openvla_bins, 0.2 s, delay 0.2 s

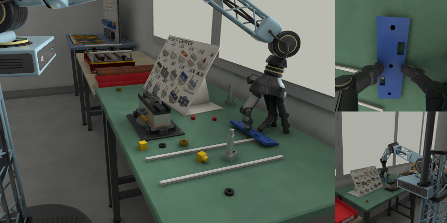R 297 47 955, -24 93 27, 89 10 43, 33, tips 0 -27 175, 30 115 165, 0 30 178, -30 116 164. Base. Camera 423, 1 -93 -36

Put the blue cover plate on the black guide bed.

128 124 127 128 128 128 30 128 128 128 128 127 129 128 128 128 128 126 129 128 128 128
